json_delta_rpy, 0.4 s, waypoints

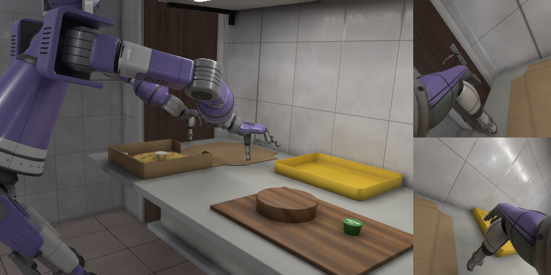R 696 -215 58, 39 -17 -90, 77 -46 43, 71, tips 15 -12 123, 15 105 124, 6 43 74, -10 40 66. L 696 208 58, 39 17 -90, -77 -47 -43, 70, tips 15 13 123, 15 -101 125, 6 -44 74, -10 -40 66. Base. Camera -271 -1152 381, 59 78 -21, 80 -60 3

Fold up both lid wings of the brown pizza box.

{"right": {"position": {"x": 0.8, "y": -0.2, "z": -7.2}, "rotation": {"roll": 0.0, "pitch": 0.1, "yaw": 0.0}, "thumb": {"thumb_x": 0.1, "thumb_y": 0.0, "thumb_z": -0.1}, "index": {"index_x": 0.1, "index_y": 0.0, "index_z": 0.1}, "middle": {"middle_x": 0.0, "middle_y": 0.0, "middle_z": -0.2}, "ring": {"ring_x": 0.0, "ring_y": 0.0, "ring_z": 0.1}}, "left": {"position": {"x": 0.0, "y": 0.2, "z": -8.7}, "rotation": {"roll": 0.0, "pitch": 0.1, "yaw": -0.1}, "grip": 0.74, "thumb": {"thumb_x": 0.1, "thumb_y": -0.5, "thumb_z": 0.1}, "index": {"index_x": 0.0, "index_y": -3.9, "index_z": -1.9}, "middle": {"middle_x": 0.0, "middle_y": -0.2, "middle_z": -0.3}, "ring": {"ring_x": 0.0, "ring_y": 0.0, "ring_z": 0.1}}, "base": {"forward": 0.1, "left": 0.1, "turn_left": 0.0}}
